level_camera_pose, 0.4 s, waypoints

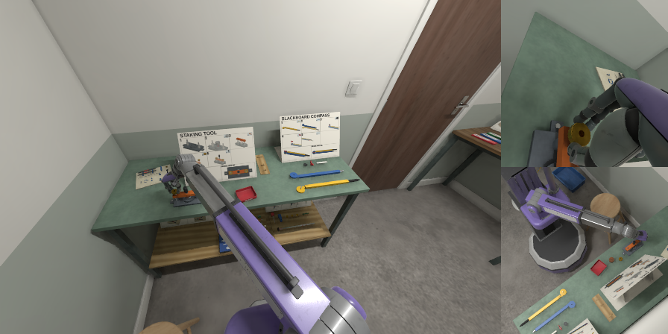R -383 662 579, 0 100 0, -96 0 28, 22, tips 14 27 122, 24 64 123, 6 65 123, -8 28 65, -17 31 57. Base. Head -10 41. Camera 1544, 0 66 76, 100 0 0
R404665395500600500404500528022t500500500i500500500m500500500r500500500l500500500 B500500500 E500500

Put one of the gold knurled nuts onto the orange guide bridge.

R404667395500600500404500528007t502516495i498492498m501493497l501500501
